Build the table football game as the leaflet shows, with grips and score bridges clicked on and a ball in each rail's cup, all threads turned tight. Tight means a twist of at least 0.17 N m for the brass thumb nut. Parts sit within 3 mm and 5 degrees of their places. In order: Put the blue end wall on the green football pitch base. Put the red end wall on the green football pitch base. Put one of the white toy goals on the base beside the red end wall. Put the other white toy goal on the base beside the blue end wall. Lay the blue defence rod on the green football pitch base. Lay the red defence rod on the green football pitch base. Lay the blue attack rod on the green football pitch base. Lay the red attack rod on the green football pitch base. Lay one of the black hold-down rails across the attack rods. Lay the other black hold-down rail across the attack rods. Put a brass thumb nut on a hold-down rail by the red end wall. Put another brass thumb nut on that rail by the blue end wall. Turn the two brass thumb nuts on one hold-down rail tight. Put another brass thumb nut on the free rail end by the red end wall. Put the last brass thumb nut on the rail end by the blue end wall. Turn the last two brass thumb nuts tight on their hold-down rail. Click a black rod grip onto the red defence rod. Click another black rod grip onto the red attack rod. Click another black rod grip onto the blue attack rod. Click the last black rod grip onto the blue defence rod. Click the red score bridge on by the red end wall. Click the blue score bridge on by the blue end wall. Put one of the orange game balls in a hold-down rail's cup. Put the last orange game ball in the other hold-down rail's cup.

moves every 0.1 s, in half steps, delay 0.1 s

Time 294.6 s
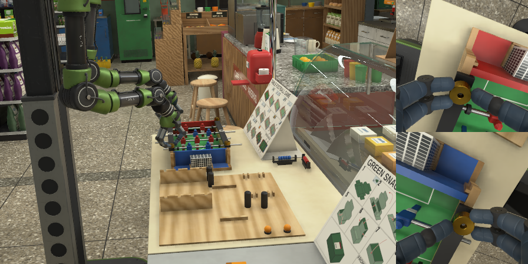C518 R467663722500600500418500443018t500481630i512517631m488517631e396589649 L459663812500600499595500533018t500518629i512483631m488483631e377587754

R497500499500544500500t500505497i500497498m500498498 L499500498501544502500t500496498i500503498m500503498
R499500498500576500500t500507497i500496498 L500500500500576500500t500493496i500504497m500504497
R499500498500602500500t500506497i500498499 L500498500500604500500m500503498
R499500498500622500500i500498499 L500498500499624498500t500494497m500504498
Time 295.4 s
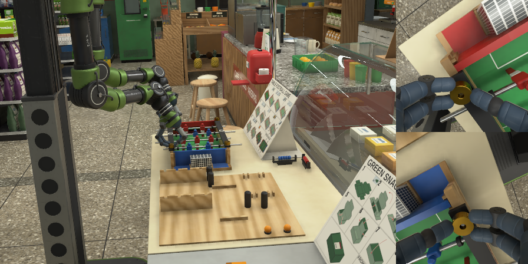C518 R467663722499600501408499539017t500482629i512516630m488516630e403589658 L459664812500600501578501438016t500518628i512484630m488485630e387589761

R497498499498618501500t500503498i500498499m500498499 L497498499496618502500t500497499i500502499m500502499
R497498499498570501500t500499500i500501500m500501500 L499498498496572502500t500499500i500500501m500500501
R497498499498530501500t500498500i500502500m500502500 Lt500501500i500498500m500498500
Rt500497500i500503500m500503500 L498498501500510500500t500503500i500497500m500497500
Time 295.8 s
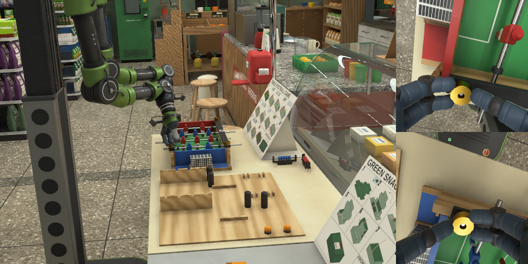C518 R467663722500600501457500590018t500481629i512516630m488516630e410588668 L459664811500600501517501401016t500518629i512484630m488484630e395589769

R497500499500476500500i500503500 L497498499500478500500
R499500498500428500500m500502500 L497498499500428500500
R499500498500386500500 L499498498500386500500
R499498498500364500500i500501500m500501500 L499498498500364500500
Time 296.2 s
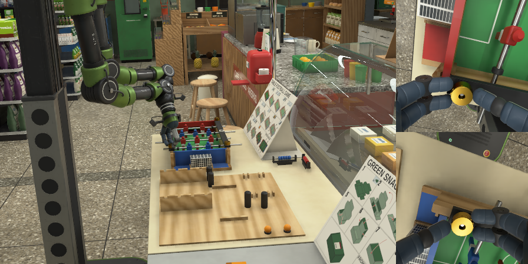C518 R467664722500600500446500584023t500479630i512519630m488519630e409589667 L459664812500600500529500404022t500521629i512481630m488482630e394589768

R499498498501356497500 L497498499499358498500i500499500m500499500
R499498498501356497500 L497498499501356497500m500498500
R499498498503362497500 L499498498501364497500i500499500
R500498500503376497500 L499498498502376499500m500499500
